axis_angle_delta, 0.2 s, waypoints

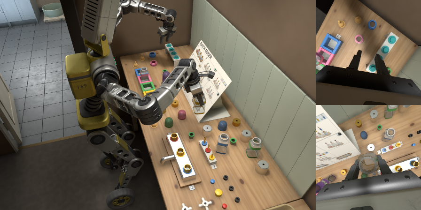R 453 -310 249, 34 -7 -94, -18 -98 0, 49. L 483 344 192, -11 29 -95, 94 33 -1, 40. Base. Camera 24 -1117 1076, 19 70 -69, 96 -29 -3

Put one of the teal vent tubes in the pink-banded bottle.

right position: -2.8 6.4 -0.3; rotation: 0.10 0.21 0.97 2.1; gripper: 4.3
left position: 4.6 3.7 -2.2; rotation: -0.86 -0.46 -0.22 4.6
base: 0.0 0.0 0.0
